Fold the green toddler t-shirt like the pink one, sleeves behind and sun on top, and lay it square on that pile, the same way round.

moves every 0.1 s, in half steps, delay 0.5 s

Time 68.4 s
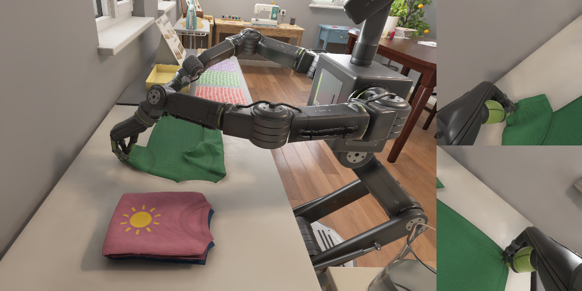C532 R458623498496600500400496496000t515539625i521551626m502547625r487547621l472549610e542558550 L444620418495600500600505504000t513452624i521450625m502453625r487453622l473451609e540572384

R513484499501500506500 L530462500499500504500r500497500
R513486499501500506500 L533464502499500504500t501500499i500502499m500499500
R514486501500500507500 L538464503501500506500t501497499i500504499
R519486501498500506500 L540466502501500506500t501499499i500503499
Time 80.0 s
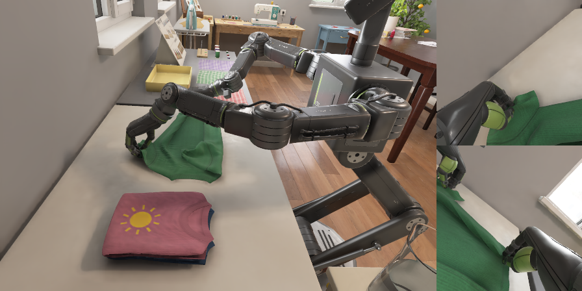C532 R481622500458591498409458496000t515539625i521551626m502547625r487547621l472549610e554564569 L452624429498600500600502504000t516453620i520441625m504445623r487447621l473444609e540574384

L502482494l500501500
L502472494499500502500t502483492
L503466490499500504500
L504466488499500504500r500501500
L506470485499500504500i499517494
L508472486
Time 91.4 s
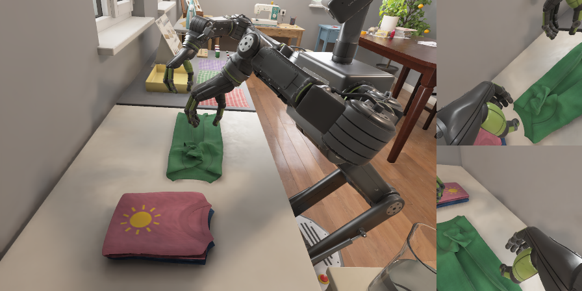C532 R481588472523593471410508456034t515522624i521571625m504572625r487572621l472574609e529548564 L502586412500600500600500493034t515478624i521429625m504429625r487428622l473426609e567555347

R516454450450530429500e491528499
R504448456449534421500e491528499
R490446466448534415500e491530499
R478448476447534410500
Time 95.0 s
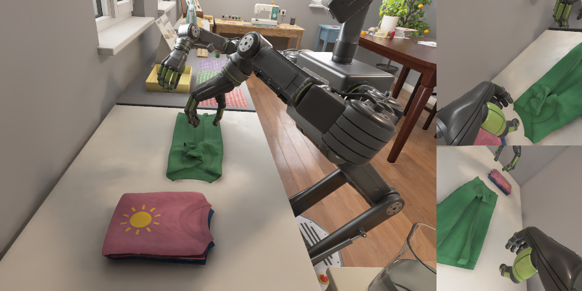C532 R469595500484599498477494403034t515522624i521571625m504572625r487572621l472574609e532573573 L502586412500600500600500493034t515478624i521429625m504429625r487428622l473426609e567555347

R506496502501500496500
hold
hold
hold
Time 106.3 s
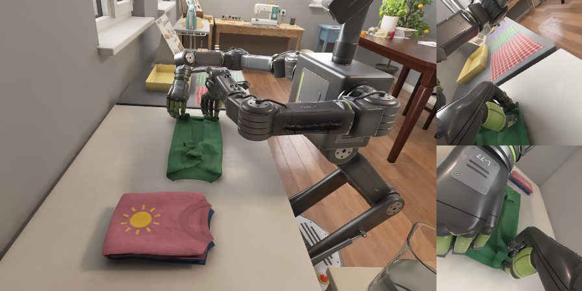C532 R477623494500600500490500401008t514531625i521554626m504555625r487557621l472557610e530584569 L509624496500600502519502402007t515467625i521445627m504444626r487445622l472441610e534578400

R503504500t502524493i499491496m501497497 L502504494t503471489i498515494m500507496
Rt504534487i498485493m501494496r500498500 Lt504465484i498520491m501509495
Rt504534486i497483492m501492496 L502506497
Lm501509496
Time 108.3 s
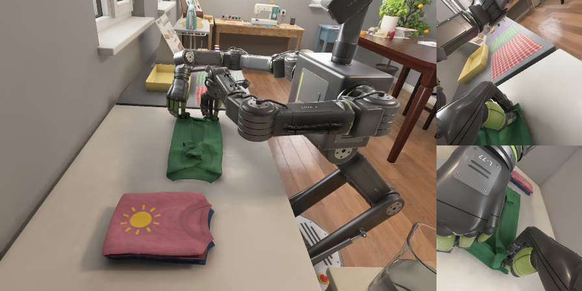C532 R477620492500600501490501401001t515533625i521549625m502550625r487547622l472549610e529583568 L509621495500600502519502402001t514464625i520448626m504448626r487452623l472451610e534576398

R502458474506500499500e491492486 L503460475504500501500e505480476
R502458470506500499500e480472476 L504460471
R503460465506500499500e478468472 L503458465503500500500
R504460461506500502500e476476465 L505462462503500500500
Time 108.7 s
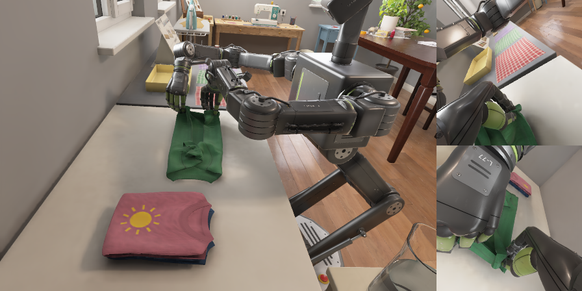C532 R477613490500600504490504401001t515533625i521549625m505550626r487547622l472549610e526580566 L509613492500600504519504402001t514464625i520448626m504448626r487452623l472451610e535573395

R504460456506500502500 L503460458504500501500
R504466454504500501500 L503466455504500501500
R505468449504500501500 L504468451503500500500
R504470446506500499500 L505470449503500500500
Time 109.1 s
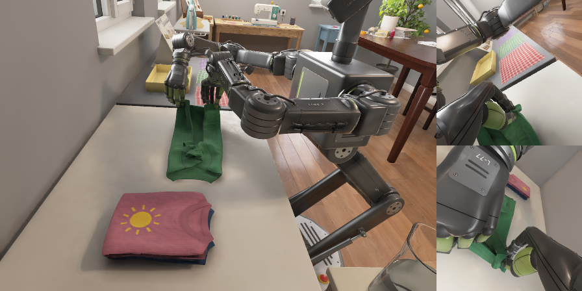C532 R477605484500600508490508401001t515533625i521549625m507551626r487547622l472549610e522575560 L509605486500600507519507402001t514464625i520448626m504448626r487452623l472451610e536570389

R504474446507498500500 L504474446504500501500
R506476445 L503478445506500499500
R506480445504500501500 L504480446e523502455
R506484445504500501500 L504484446503500500500e524500456
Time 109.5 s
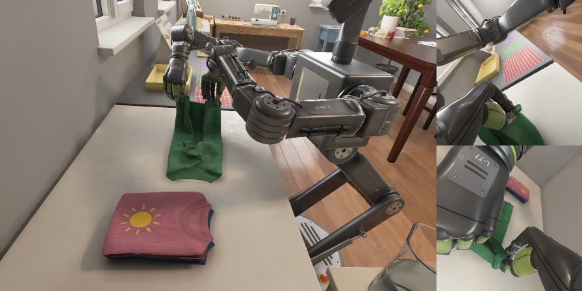C532 R478597475499599512490512401001t515533625i521549625m507551626r487547622l472549610e517570552 L509597477500600510520510402001t514464625i520448626m504448626r487452623l472451610e539568380

R506488445504500501500 L504488446
R504494446504500501500 L504492446503500500500
R502492450504500501500 L504492451
R504496454504500501500 L504496454503500500500
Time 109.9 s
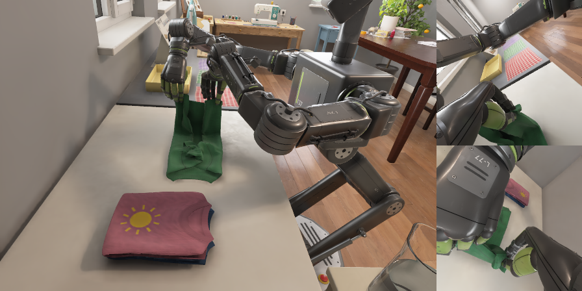C532 R478592463500599516490516402001t515533625i521549625m507551626r487547622l472549610e513566541 L510593466500599513520513403001t514464625i520448626m504448626r487452623l472451610e543569371

R504498456504500501500 L503500458503500500500
R505500459 L504500461
R504500464502500501500 L503500465503500500500
R504502471502500501500 L502502470
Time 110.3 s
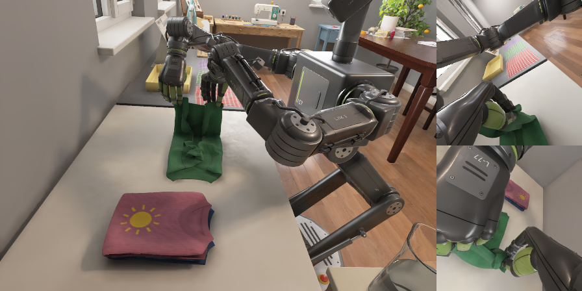C532 R479591452499598520490519402001t515533625i521549625m507551626r487547622l472549610e510563530 L510591455499599515520515403001t514464625i520448626m504448626r487452623l472451610e549570363

R503500482502500501500 L503502482
hold
hold
hold
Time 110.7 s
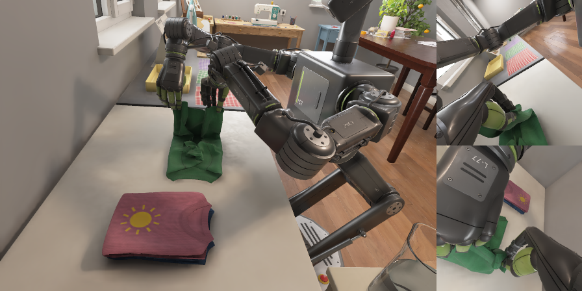C532 R479591443499598522490522403001t515533625i521549625m507551626r487547622l472549610e510562521 L511591446499599517520517403001t514464625i520448626m504448626r487452623l472451610e553573357

hold
hold
L500498503
hold
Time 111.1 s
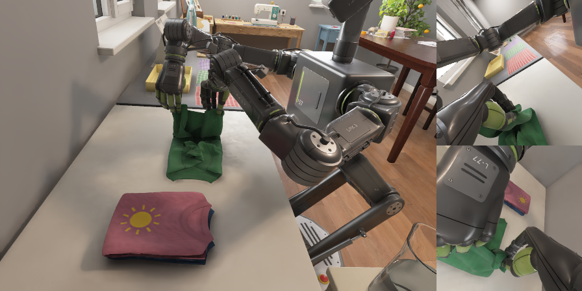C532 R479591441499597523490523403001t515533625i521549625m507551626r487547622l472549610e509562519 L511591444500598517520517403001t514464625i520448626m504448626r487452622l472451610e555574356

hold
hold
R503498500 L503498500
R503500490503500500500 L503500490502500501500
R502500477 L504500478503502502500
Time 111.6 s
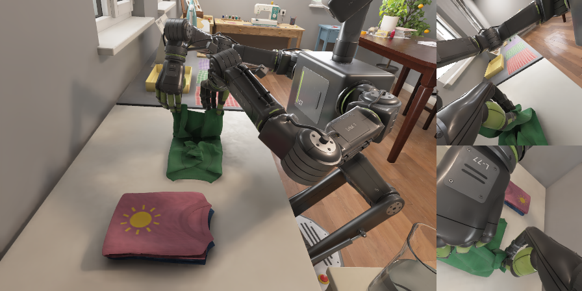C532 R479591441499597523490523403001t515533625i521549625m507551626r487547622l472549610e509562519 L510591444500598517520517403001t514464625i520448626m504448626r487452622l472451610e554574356

R503502468504500501500 L505502466
R504506464504500501500 L505504462503500500500e526506474
R504508461504500501500e504492451 L505508462504500501500
R503512458504498501500e506492450 L504512461
R503516455504498501500 L504518456503500500500
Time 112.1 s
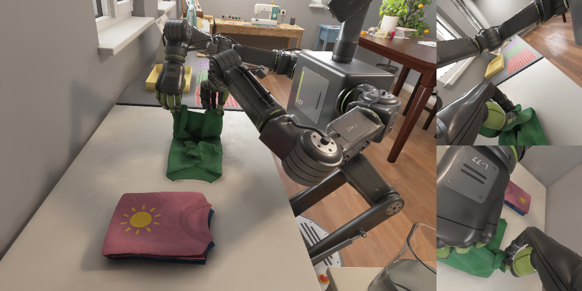C532 R479592439499597524490524403001t515533625i521549625m507551626r487547622l472549610e509561516 L511592442499598518519518404001t514464625i520448626m504448626r487452622l472451610e556575354

R504524454504500501500 L503524455503500500500
R504530456504500501500 L502528457504500501500
R505532459504500501500 L502530460504500501500
R504534464506500499500e515504449 L503534462503500500500
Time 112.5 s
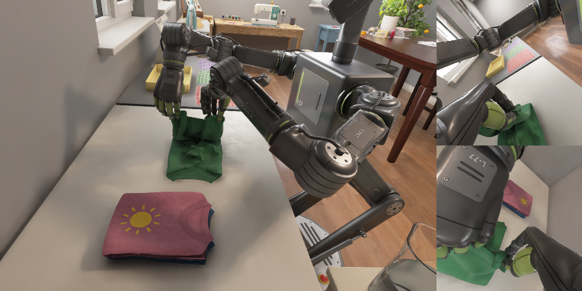C532 R480594430499596527490527404001t515533625i521549625m507551626r487547622l472549610e510560506 L511594433498598521519521404001t514464625i520448626m504447626r487452622l472451610e562577349

R503536468507500500500e516498450 L503534468503500500500
R503534472e513502458 L502536474503500500500
R504536478504500501500 L502536477504500501500
R502538484504500501500 L502536484
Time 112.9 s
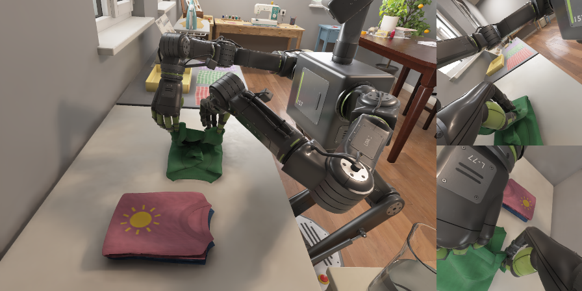C532 R480600420499595531490531405001t515533625i521549625m507551626r487547622l472549610e512562495 L512600424498597524519524405001t514464625i520448626m504447626r487452622l472451610e569582344

R502536487504500501500 L501534488502500501500
R503532492504500501500 L502532494503500500500
R502528497 L504530495503500500500
R501524498502500501500 L502524497502500501500
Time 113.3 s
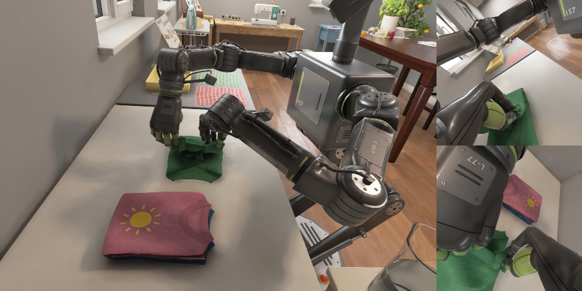C532 R480608414499594535490535407001t515533625i521549625m507550626r487547622l472549610e516563486 L512608417499596526519526405001t514464625i520448626m504447626r487452622l472451610e574586342

R503522500502500501500 L501520498502500501500
L502512501
hold
hold
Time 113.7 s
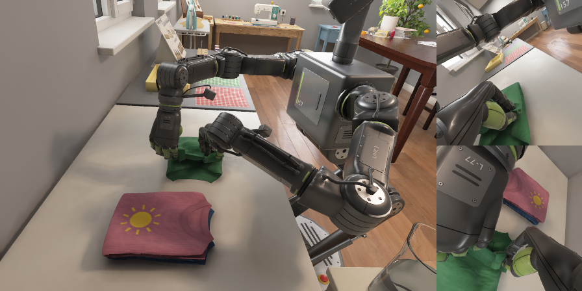C532 R480615411499592538490538408001t515533625i521549625m507550626r487547622l472549610e517566481 L512615415499596529519528406001t514464625i520448626m504447626r487452622l472451610e577590341

R502498504
hold
hold
hold
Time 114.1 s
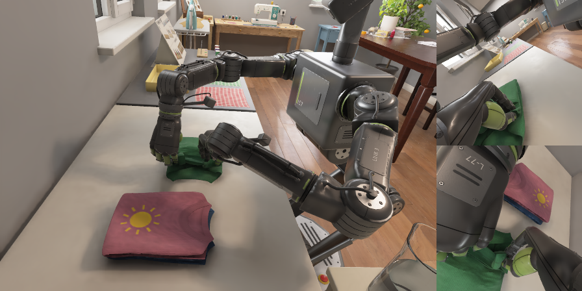C532 R481619411498592539490539408001t515533625i521549625m507550626r487547622l472549610e518568480 L512619414498596529519529406001t514464625i520448626m504447626r487452622l472451610e578591341

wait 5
R500496500498500499500t504533486 L500496500497500500500
R501496498496500499500t503526489i498489495m498494496r500504501l499504500 L501496498494500498500t504475489i500514494m501504496r500497500l499496500
R502496497492500501500t501507497i500506500m498508499r500510500l498513501 L501498496491500499500t502494497i501496500m500493499r500490500l498486501
R502496497490500500500t500491500i500517501m498521502r499519500l499519500 L501498496491500499500t501512500i500485500m500484500r500481501l500481500
R502496497490500500500t501486500i501519500m499516500r500520500l501519500 L501496496493500500500t500516500i499483499m500488499r500481499l501481499
R504498495490500500500t500485500i500516499m500513499r501513500l502511499 L501496496492500501500t500517501i499484499m500488500r501487499l502489499e497484498
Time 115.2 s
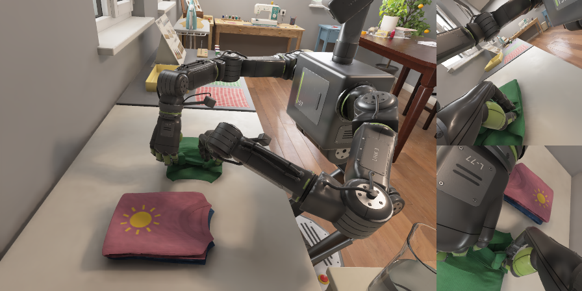C532 R480619411499592538490538408001t515533625i521549625m507550626r487547622l472549610e518568480 L512618414498596529519528406001t514464625i520448626m504447626r487452622l472451610e578591341

R501496496490500500500t500493500m500505499r501507500l502506499 L504496495490500500500t500507500i500493499m500494500r501493499l501494499
R502496497488500499500t500499500i500503500m500502500 L504496495490500500500t500501500
R502496497488500499500 L501498496491500499500r500499500l500499500
R502496497491500499500i500499500 L501496496491500499500i500501500
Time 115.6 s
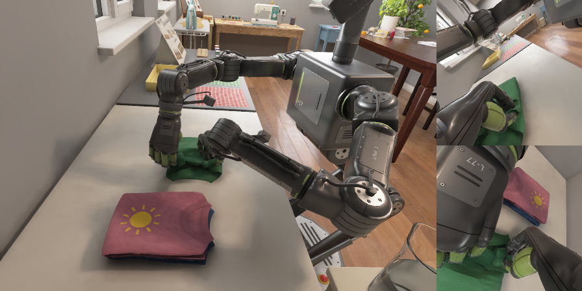C532 R481618409499595533490532406023t515528624i521564626m504567627r487565622l471568610e516569483 L512618413499597523519523405022t515472624i521435626m504434625r487434623l471432610e577590341

R501496496493500500500 L501496496493500500500m500501500
R502496497493500500500 L502496497493500500500
R503496500494500501500
hold
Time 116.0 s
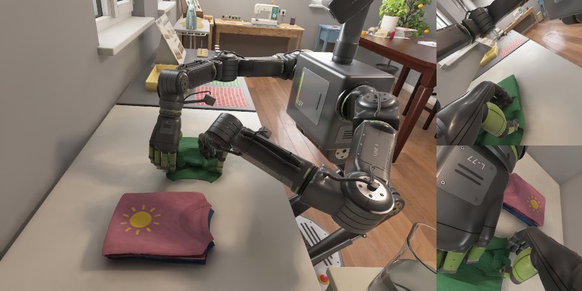C532 R481618408499597525490525404035t515522624i521572625m504572625r488572622l473574609e515570486 L512618411499599517519516403035t515478624i521428625m504428625r488428622l472426609e576587341

L500498503
hold
hold
hold
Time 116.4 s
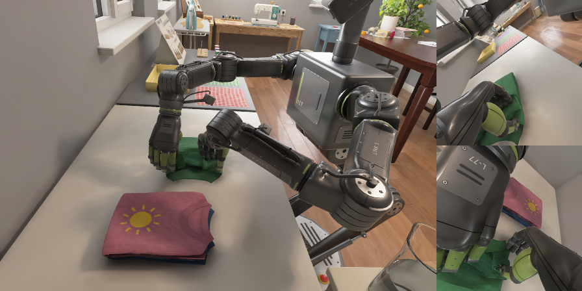C532 R481618406499598520490520403034t515522624i521571625m504572625r488572622l473574609e514571488 L512618410500599512519512403034t515478624i521429625m504429625r488428622l472426609e575586341

R502498504
hold
R502500504
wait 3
R502500504488500499500 L503500502493500500500
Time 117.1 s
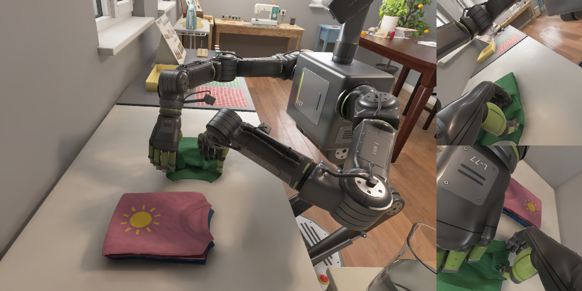C532 R481618407499598520490520403034t515522624i521571625m504572625r488572622l473574609e514571488 L512618410500599512519512403034t515478624i521429625m504429625r488428622l472426609e575586341

R501502506478502499500 L502502504486500499500
R499502509476502500500 L503504507483500500500
R501500506476500500500e490520545 L502502504483500500500
R501500498476500500500 L504500495482500501500
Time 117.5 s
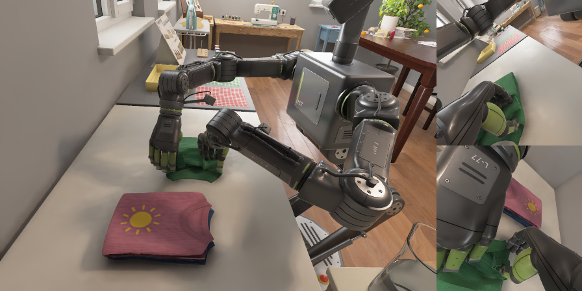C532 R481618407499598520490520403034t515522624i521571625m504572625r488572622l473574609e514571488 L512618410500599512519512403034t515478624i521429625m504429625r488428622l472426609e575586341

R501500491478500499500 L503498490480500500500
R502498484483500500500 L503496482481500499500
R502496477484500498500 L502496474481500499500
R504498474484500498500 L501496471483500500500
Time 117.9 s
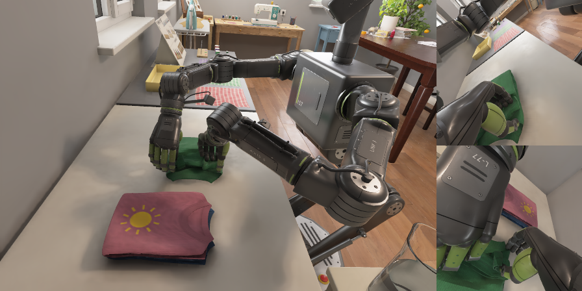C532 R481619407500600504490504401034t515522624i521571625m504572625r488572622l473574609e511576498 L512619410500600501519501402034t515478624i521429625m504429625r488428622l472426609e573584342

R503498475486500499500 L503496472483500500500
R502496477487500501500 L503496475483500500500
R502492480490500500500 L502494480486500499500
R503488482493500500500 L501490481490500500500
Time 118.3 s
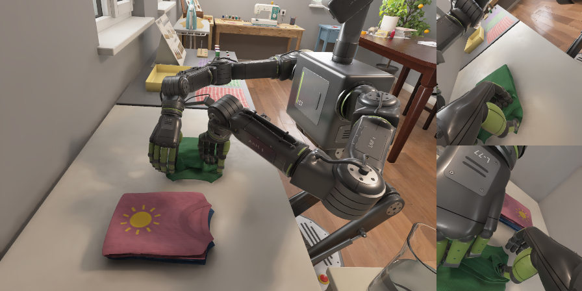C532 R481619403501599490490490401034t515522624i521571625m504572625r488572622l473574609e511580500 L512619405501599487519487403034t515478624i521429625m504429625r488428622l472426609e571581343

R503484482494500501500 L503484482494500501500
R501480488 L502478487496500499500
R502476494 L502476494
R502474501503500500500 L502474501502498501500
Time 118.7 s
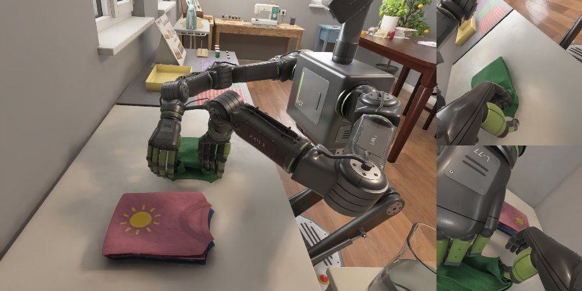C532 R481619397501598481490481402034t515522624i521571625m504572625r488572622l473574609e512583498 L513618399501597476519476405034t515478624i521429625m504429625r488428622l472426609e571578342

R501472506506500499500 L501472506506496502500
R501470508507500500500 L503470510510494503500
R502470511509500501500 L503472510512494501500
R501480508 L501482508
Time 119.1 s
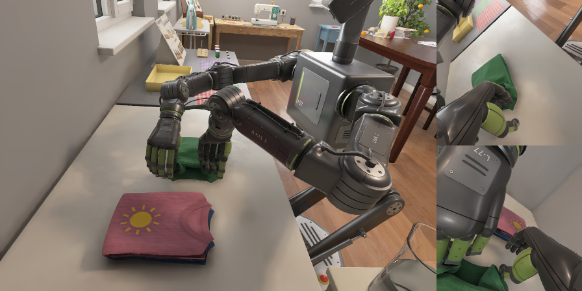C532 R481615393501598479490479403034t515522624i521571625m504572625r488572622l473574609e512582496 L513615395501596472519473406034t515478624i521429625m504429625r488428622l472426609e571576342

L501492506
L502498504500500500500
hold
R503496507 L502498504
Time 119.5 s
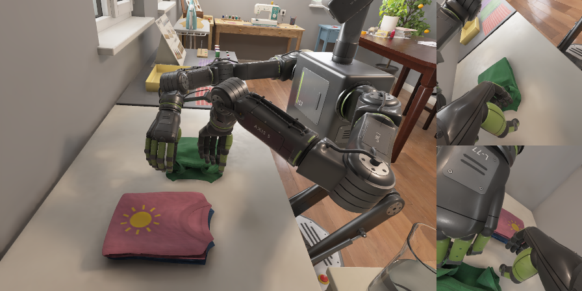C532 R481609395501599484490484402034t515522624i521571625m504572625r488572622l473574609e512577495 L513609397501598479523479405034t515478624i521429625m504429625r488428622l472426609e573575341

R504498525e492496524 L499498522497502500500
R502500546497500500500 L497500542496506499500e469490519
R497502555496500499500 L494500553496506499500
R500502552493500500500 L494500550496504499500
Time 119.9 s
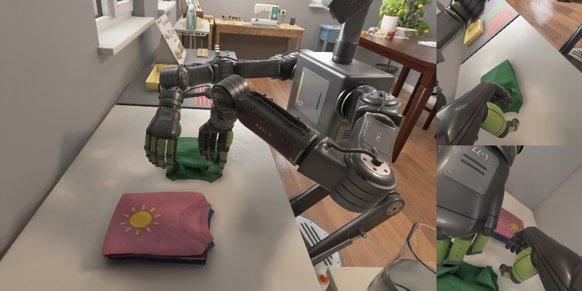C532 R481609395501599485490485402034t515522624i521571625m504572625r488572622l473574609e512576494 L513608397501598480523480405034t515478624i521429625m504429625r488428622l472426609e573575341

R502504546490500500500 L497504545493502500500
R500506544488500499500 L498508543493500500500
R501510543488500499500 L498512543493500500500
R502512538488500499500 L498514540493500500500
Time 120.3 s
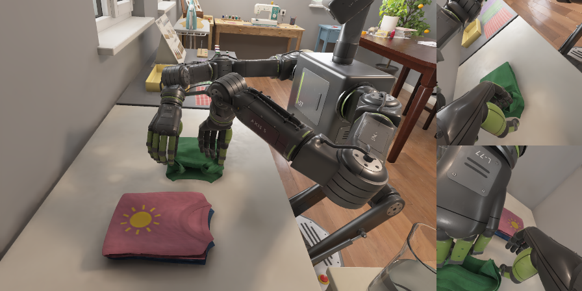C532 R481609402501599483490483402034t515522624i521571625m504572625r488572622l473574609e510577503 L512609404501597478520478405034t515478624i521429625m504429625r488428622l472426609e568574344

R500516527491500499500 L500516527
R499518514496500499500 L501518513
R502520504497500500500 L502520504
R502520501 L502520501
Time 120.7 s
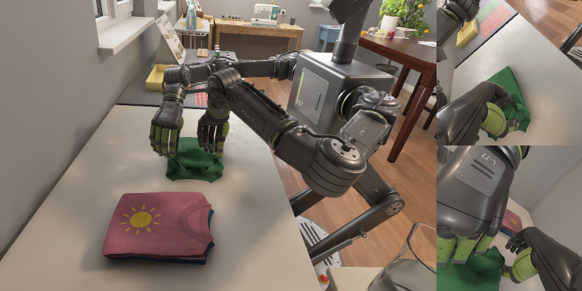C532 R480611411501597475490476404034t515522624i521571625m504572625r488572622l473574609e509582516 L511611413501596473519473406034t515478624i521429625m504429625r488428622l472426609e561574350

R503516500 L501514498
R502508494 L502508494
R503502482 L503502482
R502500470e498492469 L504500471
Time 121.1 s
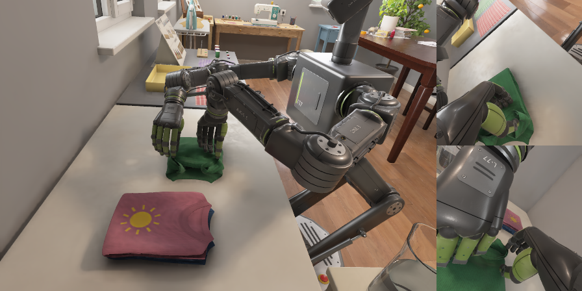C532 R480615415501596471490471405034t515522624i521571625m504572625r488572622l473574609e510587520 L511615417501596471519471406034t515478624i521429625m504429625r488428622l472426609e559575352

R504500464 L504500464
R503500465 L504500464
R503500468 L502500467
R503498468 L502498470
